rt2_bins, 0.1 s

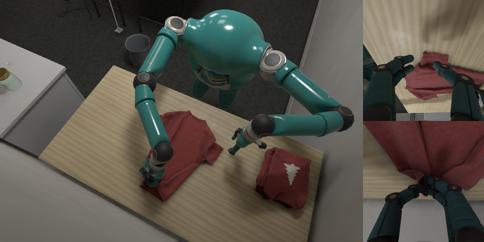R 725 -57 38, 35 -20 -92, 18 97 -14, 0, tips 0 -5 143, 12 7 145, -12 8 145. L 446 215 110, 0 -18 -98, 99 -11 1, 39, tips 0 28 146, 12 -27 147, -12 -27 147. Base. Camera 823 135 950, -41 -18 -90, -43 90 1

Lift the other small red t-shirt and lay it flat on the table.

0 129 125 131 131 131 139 255 128 128 128 128 128 128 128 128 128 128 128 128 128 128 128 177 128 128 128 128 128 128 128 128 128 128 128 128
